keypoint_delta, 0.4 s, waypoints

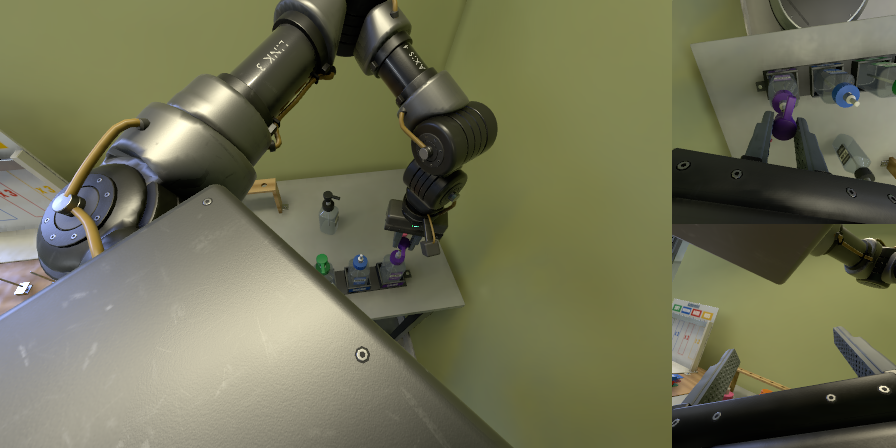R -55 445 123, -53 -50 68, 83 -47 29, 110. L 155 504 283, 0 100 0, -98 0 21, 25. Base. Head 43 56. Camera 708, 0 83 55, 100 0 0

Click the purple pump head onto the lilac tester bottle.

R500500500 L500527500510501499491501503 B500500500 E500500
